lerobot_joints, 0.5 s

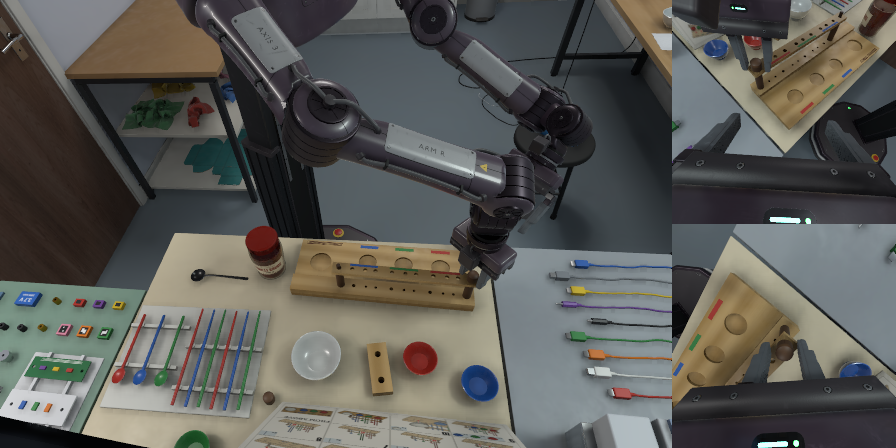R joints 60 19 -84 49 -67 -17 44, 552 -156 112, 0 1 -100, 94 -33 -1, 34. L joints 40 -16 38 32 -47 -88 -78, 542 -8 157, -24 -66 -71, -94 34 0, 110. Torso joints 946. Base. Camera 623 -640 831, -41 49 -77, 82 57 -9
{"right_j1.pos": 60.4, "right_j2.pos": 18.6, "right_j3.pos": -84.5, "right_j4.pos": 48.6, "right_j5.pos": -67.3, "right_j6.pos": -17.2, "right_j7.pos": 44.3, "right_grip.pos": 31, "left_j1.pos": 40.3, "left_j2.pos": -15.5, "left_j3.pos": 37.9, "left_j4.pos": 31.9, "left_j5.pos": -47.1, "left_j6.pos": -87.7, "left_j7.pos": -77.9, "left_grip.pos": 100, "t1.pos": 945.8, "forward.pos": 0.0, "left.pos": 0.0, "turn_left.pos": 0.0}

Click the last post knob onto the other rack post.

{"right_j1.pos": 61.0, "right_j2.pos": 31.1, "right_j3.pos": -83.5, "right_j4.pos": 66.0, "right_j5.pos": -69.3, "right_j6.pos": -17.9, "right_j7.pos": 51.7, "right_grip.pos": 38, "left_j1.pos": 40.1, "left_j2.pos": -15.9, "left_j3.pos": 38.2, "left_j4.pos": 32.7, "left_j5.pos": -47.7, "left_j6.pos": -88.3, "left_j7.pos": -77.4, "left_grip.pos": 100, "t1.pos": 943.7, "forward.pos": 0.0, "left.pos": 0.0, "turn_left.pos": 0.0}
